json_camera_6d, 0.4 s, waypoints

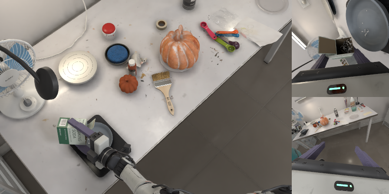R 1032 60 1013, -65 -26 71, 76 -29 59, 128. L -269 127 1186, -77 -43 47, -6 78 62, 86. Camera 1987, -1 -45 -89
{"right": {"position": [1.032, 0.060, 1.013], "rotation": [-0.053, -0.922, -0.383, 0.755, -0.288, 0.589], "gripper": 0.128}, "left": {"position": [-0.269, 0.127, 1.186], "rotation": [0.640, -0.452, 0.622, -0.055, 0.780, 0.624], "gripper": 0.086}}

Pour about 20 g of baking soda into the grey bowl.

{"right": {"position": [1.032, 0.060, 1.013], "rotation": [-0.053, -0.922, -0.383, 0.755, -0.288, 0.589], "gripper": 0.128}, "left": {"position": [-0.275, 0.128, 1.187], "rotation": [0.638, -0.448, 0.626, -0.062, 0.780, 0.622], "gripper": 0.082}}
